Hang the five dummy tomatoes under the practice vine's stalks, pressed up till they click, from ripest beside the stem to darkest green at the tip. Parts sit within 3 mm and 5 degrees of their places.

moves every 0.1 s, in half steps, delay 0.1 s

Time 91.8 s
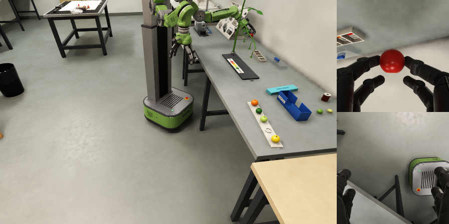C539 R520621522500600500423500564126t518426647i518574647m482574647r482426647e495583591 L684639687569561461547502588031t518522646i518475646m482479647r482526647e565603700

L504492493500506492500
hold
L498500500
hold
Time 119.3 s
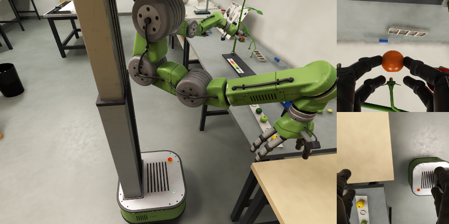C539 R584621347500600500400500494126t518426647i518574647m482574647r482426647e519583379 L632618603584552516483497598028t518522646i518477647m482481646r482526646e526582537

L495494495
L492492492
L493490492
L497488497
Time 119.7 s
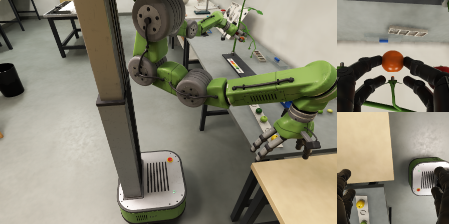C539 R585621347500600500400500494126t518426647i518574647m482574647r482426647e519583379 L631618602584552516483497598028t518522646i518477647m482481646r482526646e525583536

L498486498
L498488500
L498492498
hold
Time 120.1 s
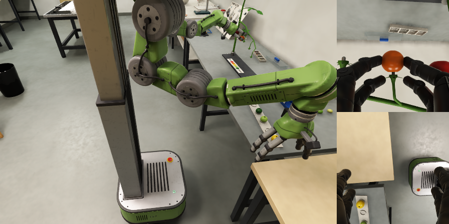C539 R585621347500600500400500494126t518426647i518574647m482574647r482426647e519583379 L631616602584552516483497598028t518522646i518477647m482481646r482526646e525583536

hold
L498492498
L498488498
L500482498
L500482498
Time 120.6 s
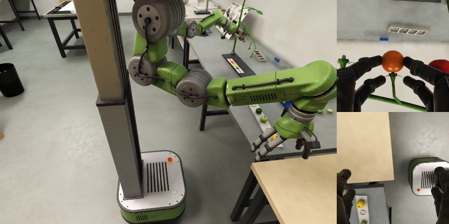C539 R584621347500600500400500494126t518426647i518574647m482574647r482426647e519582379 L631615602584552516483497598028t518522646i518477647m482481646r482526646e525583536

L500478498
L500474498
L500472498
L500470498
